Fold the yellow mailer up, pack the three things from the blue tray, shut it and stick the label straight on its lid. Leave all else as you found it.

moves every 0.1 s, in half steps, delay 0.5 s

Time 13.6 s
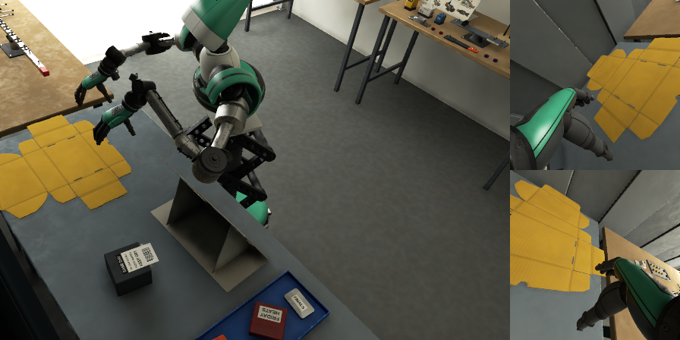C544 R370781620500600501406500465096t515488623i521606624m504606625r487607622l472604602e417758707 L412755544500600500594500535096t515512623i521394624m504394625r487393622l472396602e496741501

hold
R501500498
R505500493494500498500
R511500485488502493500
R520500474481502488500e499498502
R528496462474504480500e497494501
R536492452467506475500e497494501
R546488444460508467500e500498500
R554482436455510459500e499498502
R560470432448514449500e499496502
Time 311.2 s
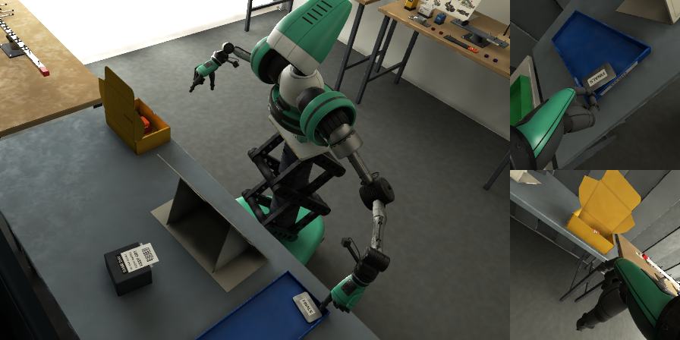C544 R475793679484598487421479442072t515488623i515605623m506543574r490541566l479539559e580774693 L608806427520597514578475557000t533422594i529391621m505460564r490462559l478462554e642765509

Li501498500
hold
Li501497499
hold
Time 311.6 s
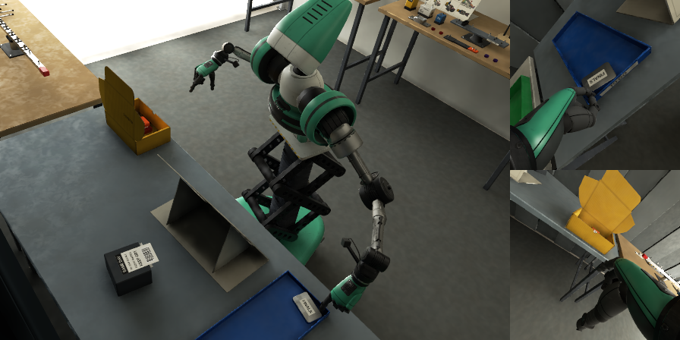C544 R475793679484598487421479442072t515488623i515605623m506543574r490541566l479539559e580774693 L608807427518597513579477557000t533422594i528392622m505460564r490462559l478462554e642766510

hold
Li501496498
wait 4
Li502496499
hold
hold
Li501497499
L500510500
hold
hold
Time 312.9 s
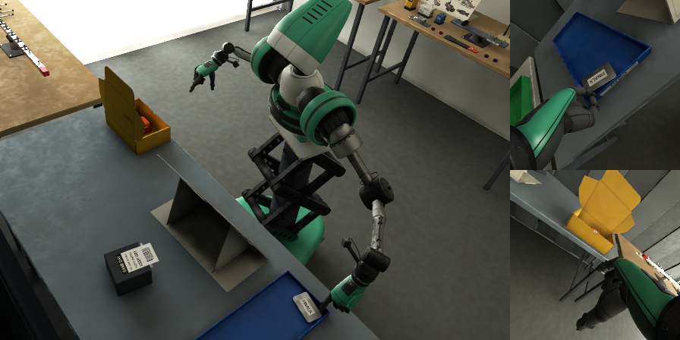C544 R475793679484598487421479442072t515488623i515605623m506543574r490541566l479539559e580774693 L608807427518597513579477557000t533422594i529391621m505460564r490462559l478462554e642766510

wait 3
Li500498499
hold
hold
L498502499i500499499
L495494496
L489492491
L481494489i501500500
L476498490i500501501
L472498490
L471498492
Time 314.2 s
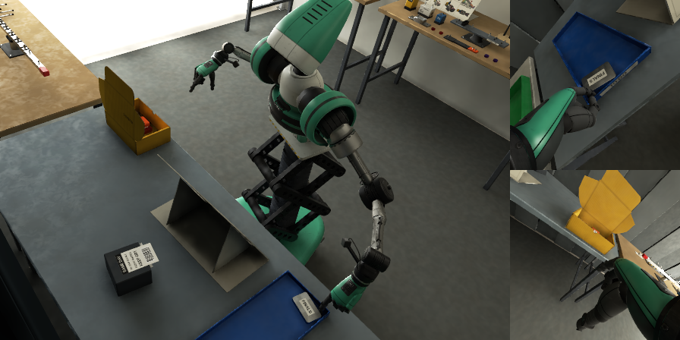C544 R475793679484598487421479442072t515488623i515605623m506543574r490541566l479539559e580774693 L608807427518597514579477557000t533422594i529389621m505460564r490462559l478462554e642766510

L472498494
L484484497
L497466501
L495446502
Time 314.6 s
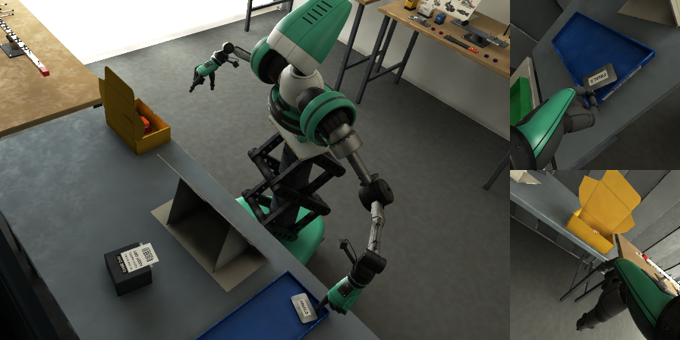C544 R475793679484598487421479442072t515488623i515605623m506543574r490541566l479539559e580774693 L604806424520597514579475557000t533422594i529389621m505460564r490462559l478462554e640764506

L485438504
L486456503
L495482502
L500498500
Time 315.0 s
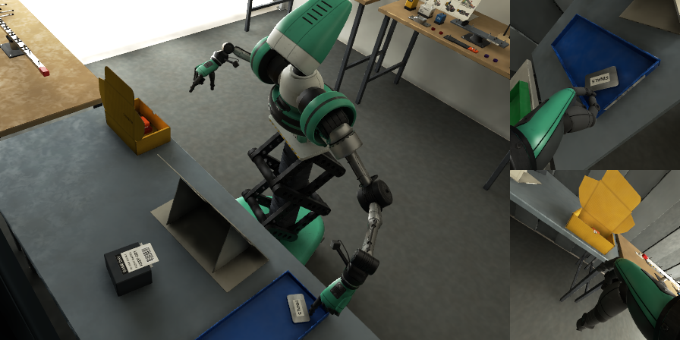C544 R475793679484598487421480442072t515488623i515605623m506543574r490541566l479539559e580774693 L599805423520597514578475557000t533422594i529390621m505460564r490462559l478462554e638764504

hold
hold
hold
hold
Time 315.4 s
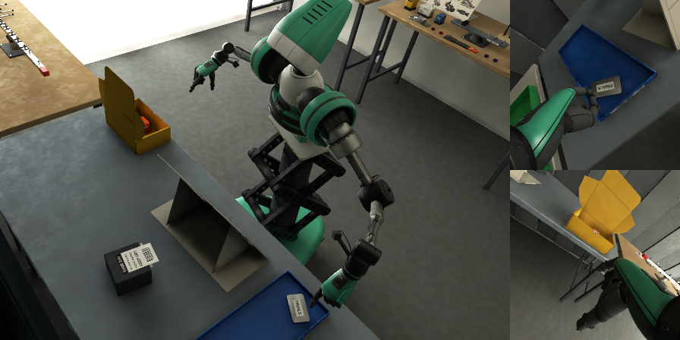C544 R475793679484598487421479442072t515488623i515605623m506543574r490541566l479539559e580774693 L598794424520597514578476557000t533422594i529390621m505460564r490462559l478462554e638761503

Lt500500501
Lt499511512i499501501m500501508
Lt495535527i497503502m500495533r500500501l500500501
Lt489570529i496504502m500469554r500500502l501500502
Lt487569518i496504502m500435549r500499505l501499504
Lt487554502m501440526r500499504
Lt492528496i499501501l500499503
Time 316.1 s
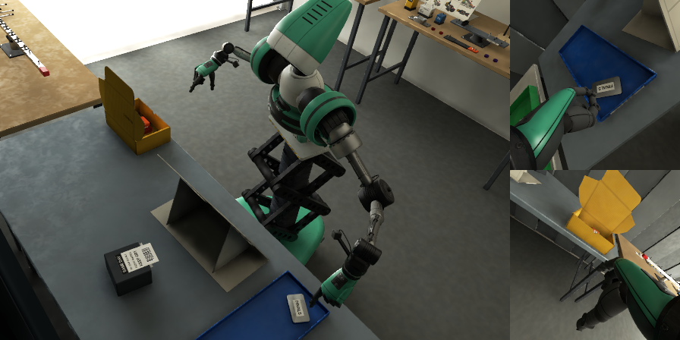C544 R475793679484598487421479442072t515488623i515605623m506543574r490541566l479539559e580774693 L598794424520597514578475557000t533422595i529390621m505460564r490462559l478462554e638761502

Lm501488499r500499501
Lr500499501
Lr500499501
Lr500499501
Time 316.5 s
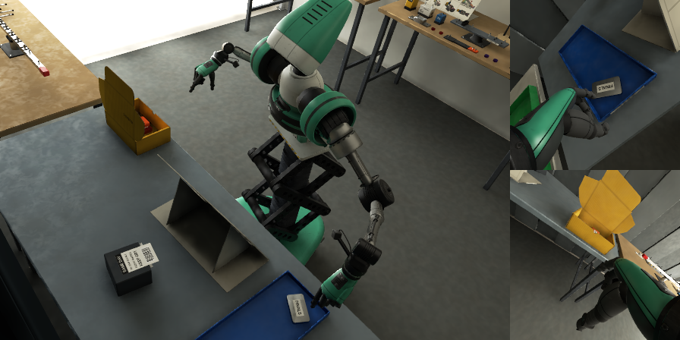C544 R475793679484598487421479442072t515488623i515605623m506543574r490541566l479539559e580774693 L598794424520597514578475557057t523484628i525393624m505431621r490462561l479462556e638761502

Lr500499501
hold
hold
hold
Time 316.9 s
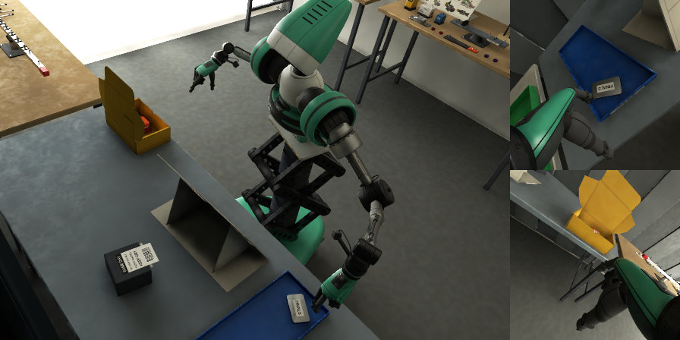C544 R475793679484598487421479442072t515488623i515605623m506543574r490541566l479539559e580774693 L598794424520597514578475557096t515511623i524394624m506394625r490461564l478461559e638761502

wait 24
L497500501499502502500t500497501i500501500
L479502498497512507500t500491501i500506501m500506500
L460506496494522513500i500508501m500512500
L450508496494528515500i500507500m500511500
L449510497494530515500t500496500i500505500m500505500
L449510497493530517500t500498500i500501500
L450510496493530517500t500490501i500504501m500504500r500500499l500500499
L450508496493530517500t499499500i500502500m500501500r500500501l501500500
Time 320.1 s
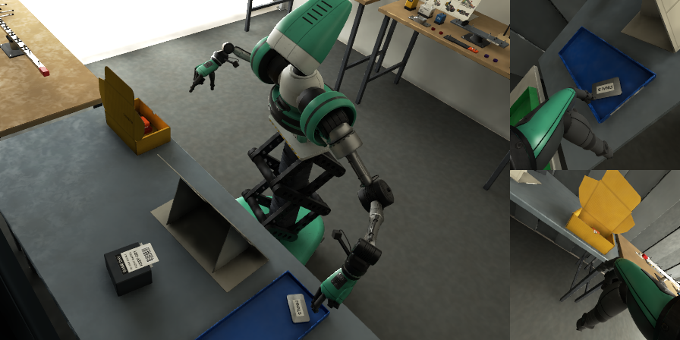C544 R475793679484598487421479442072t515488623i515605623m506543574r490541566l479539559e580774693 L596794424518597513581477555096t515508624i524397625m506395625r490460566l479461559e638762502

L454508495493526517500t500493500i500504500m500503500r499500500
L470506498495516511500t500503500i500500499m500499500r500500501l500500501
Lt500503500i500499500
hold
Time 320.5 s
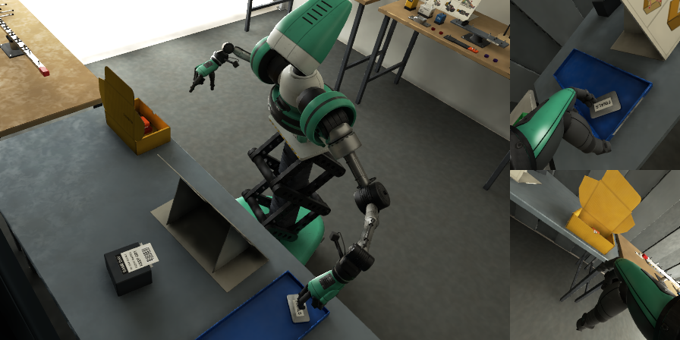C544 R475793679484598487421479442072t515488623i515605623m506543574r490541566l479539559e580774693 L585796423510599505592489537081t516501624i524405625m506405625r490460566l479461559e635763501

hold
L500500500500500500500
hold
hold
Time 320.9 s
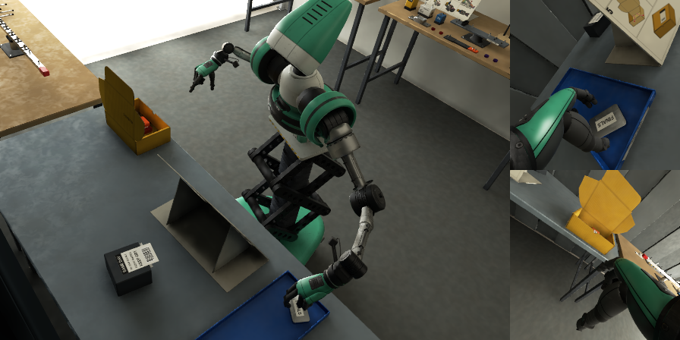C544 R475793679484598487421480442072t515488623i515605623m506543574r490541566l479539559e580774693 L576798422500600500598500520074t515497625i524408625m506407625r490460566l479461560e631764498

L500498500
hold
hold
hold
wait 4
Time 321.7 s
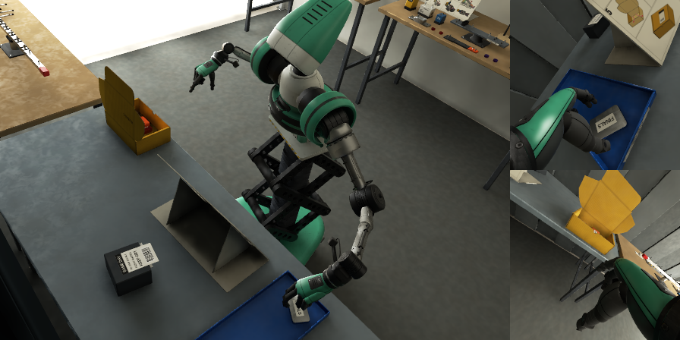C544 R475793679484598487421479442072t515488623i515605623m506543574r490541566l479539559e580774693 L576798422500600500598500520078t515499625i524407626m506407625r490460566l478461560e631764498

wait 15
L498516499500502500500t500499500i500502500m500503500e503498499
L499530497t500497500i500504500m500504500
L499538497
L497536497500502500500t500496500m500502500
L499534497t501484500i500507500m500508499r500500497l501500498
L500528500t500499500i500501500m500501500r499500500l501500500
L500518500i500499500m500498500
L500506500r500500501l500500501
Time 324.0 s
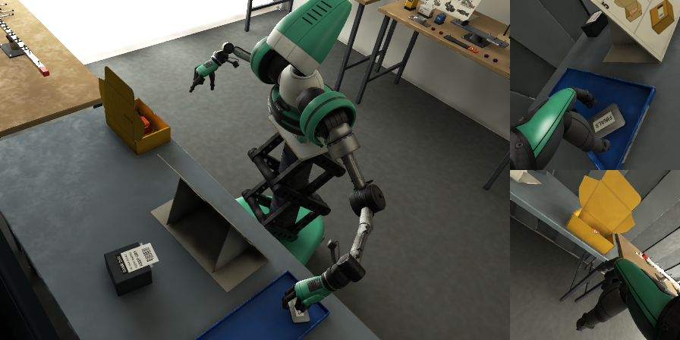C544 R475793679484598487421479442072t515488623i515605623m506543574r490541566l479539559e580775693 L575802421500600500598500519073t515498625i524409626m506410625r490460566l478461560e631764498

Lt500505499
hold
hold
hold
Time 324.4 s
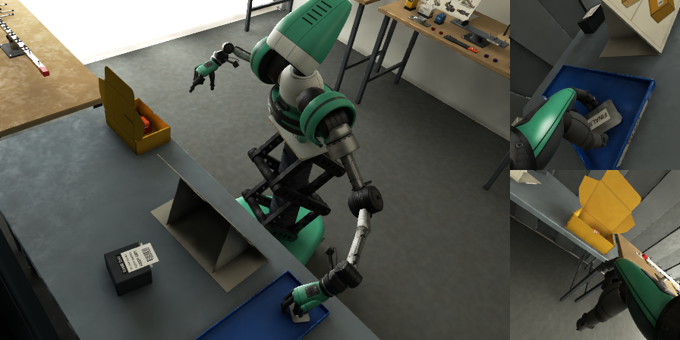C544 R475793679484598487421479442072t515488623i515605623m506543574r490541566l479539559e580775693 L575809421500600500598500518062t515490625i524413626m506414625r490460565l479461559e629765499

Lt500499500
hold
hold
hold
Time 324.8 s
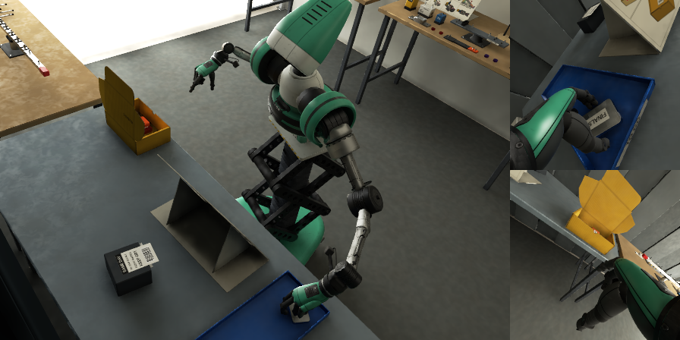C544 R475793679484598487421479442072t515488623i515605623m506543574r490541566l479539559e580775693 L575809421500600500598500518071t515496624i524411626m506411625r490460566l479461560e629765499

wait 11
Lm500499501
hold
hold
hold
hold
hold
Lm499499500
Lt500493501i500505500m500505500
Lt500487501i500510500m500511500
Lt500488500i500511500m500512500
Lt500490500i500511500m500512500
Lt500502499i500500499m500501499
Lt501485498i499506499m500507498r500500499l500500499
Lt502468493i498513498m500514496r500500497l500500497
Lt504457488i498520497m499519494l501500497
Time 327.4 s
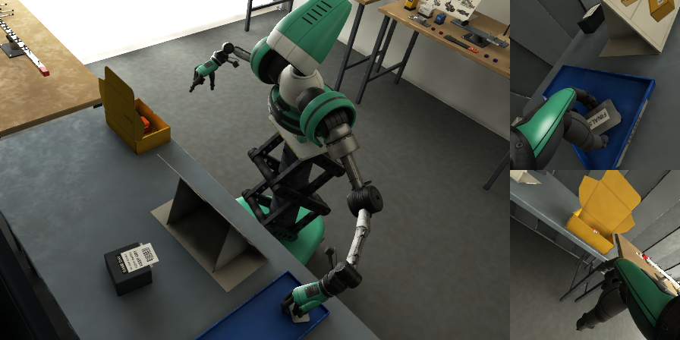C544 R475793679484598487421479442072t515488623i515605623m506543574r490541566l479539559e580775693 L575809421500600500598500518056t515489625i524418626m506418626r490460566l479461560e629765499

Li499520496m499520494r500500497
Lt504457487i498523495m499523493r500500497l501499497
Lt504457486
Li498523495r500500497l500500498
Lr500500497l500500498
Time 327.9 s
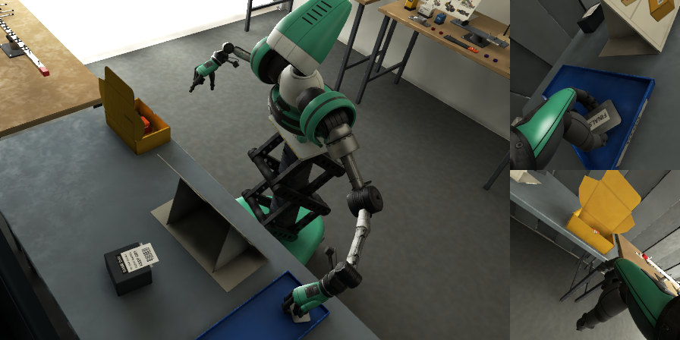C544 R475793679484598487421479442072t515488623i515605623m506543574r490541566l479539559e580775693 L575809421500600500598500518050t515486624i523421625m506421625r490460563l479461557e629765499

hold
hold
Lt503457486r499499498l500499498
hold
hold
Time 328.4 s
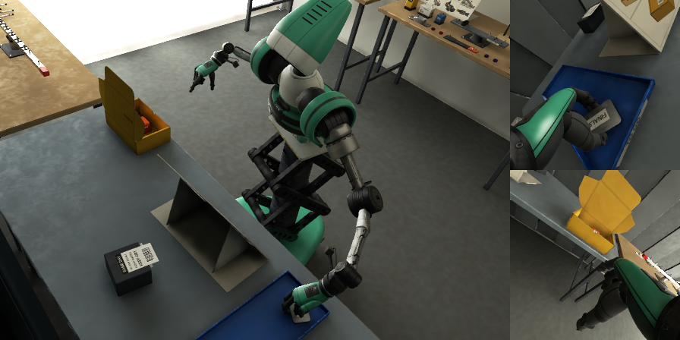C544 R475793679484598487421479442072t515488623i515605623m506543574r490541566l479539559e580775693 L575809421500600500598500518050t515486624i523422625m506422625r490460560l479460554e629765499

Lr500498499l500499499
hold
L500500500
L500498500498498499500
L500490500
L502478501
L502446501500506500500
L499410502500512500500
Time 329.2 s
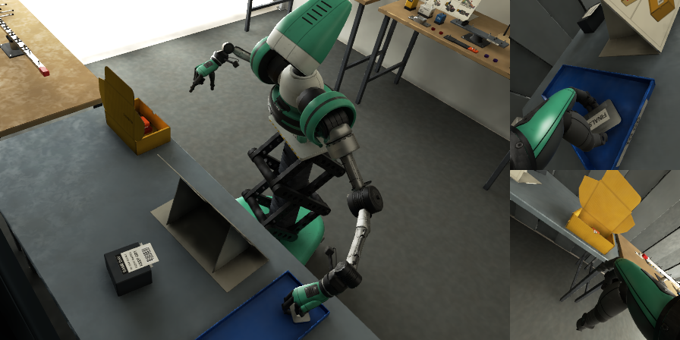C544 R475793679484598487421479442072t515488623i515605623m506543574r490541566l479539559e580775693 L575809421500600500598500518050t515486624i523422625m506422625r490458556l478458551e629765499

L500396515500522500500
L504408532500530500500
L506436546502536501500
L507460553503540499500
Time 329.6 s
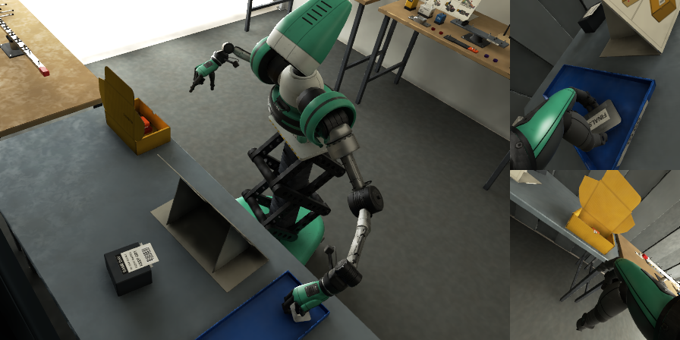C544 R475793679484598487421479442072t515488623i515605623m506543574r490541566l479539559e580775693 L575807421500600499598500519050t515486624i523422625m506422625r490458556l478458551e630765499

L509478559501542498500
L510482561501542498500
L509482560503540499500e516496509
L506482561503540499500e525484509
